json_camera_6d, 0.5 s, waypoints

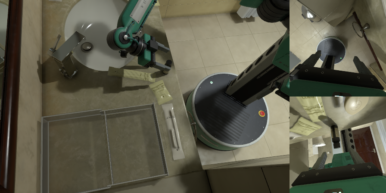R 85 -147 772, 82 22 53, 0 -93 38, 76. L 441 31 655, -8 37 93, -82 -55 14, 110. Camera 756, 9 -37 -92
{"right": {"position": [0.085, -0.147, 0.772], "rotation": [-0.576, 0.309, 0.756, 0.001, -0.926, 0.379], "gripper": 0.076}, "left": {"position": [0.441, 0.031, 0.655], "rotation": [-0.562, 0.749, -0.351, -0.823, -0.550, 0.144], "gripper": 0.110}}

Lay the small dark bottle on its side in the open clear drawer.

{"right": {"position": [0.093, -0.123, 0.832], "rotation": [-0.576, 0.309, 0.757, 0.001, -0.926, 0.379], "gripper": 0.076}, "left": {"position": [0.441, 0.031, 0.655], "rotation": [-0.562, 0.749, -0.351, -0.823, -0.550, 0.144], "gripper": 0.110}}
